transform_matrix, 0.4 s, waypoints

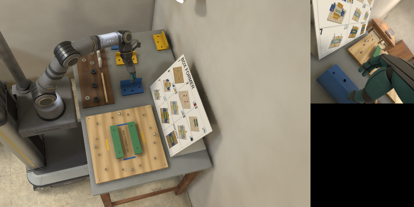R 494 54 107, 0 -2 -100, 4 -100 2, 45, tips 12 10 105, 20 68 105, 6 68 105. Base. Camera 285 -765 1375, 20 44 -88, 96 -26 9
matrix: 0.999 0.041 -0.001 0.494 0.041 -0.999 -0.020 0.054 -0.002 0.020 -1.000 0.107; gripper: 0.045; thumb: 0.012 0.010 0.105; index: 0.020 0.068 0.105; middle: 0.006 0.068 0.105
base: 0.000 0.000 0.000

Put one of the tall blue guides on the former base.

matrix: 1.000 -0.017 0.005 0.496 -0.017 -1.000 -0.018 0.067 0.006 0.018 -1.000 0.094; thumb: 0.013 0.010 0.105
